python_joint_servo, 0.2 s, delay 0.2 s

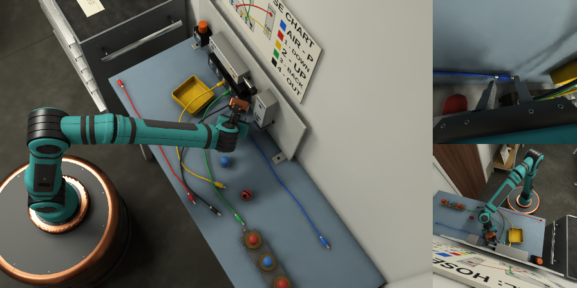R joints 38 13 98 50 57 -88, 764 -365 25, 63 32 -71, -44 90 0, 39. Camera 160 -844 1600, 28 27 -92, 72 -69 2
arm.servo_j([0.660, 0.233, 1.718, 0.870, 0.989, -1.544])
arm.gripper.move(0.039)

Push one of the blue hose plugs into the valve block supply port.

arm.servo_j([0.702, 0.195, 1.697, 0.844, 1.058, -1.522])
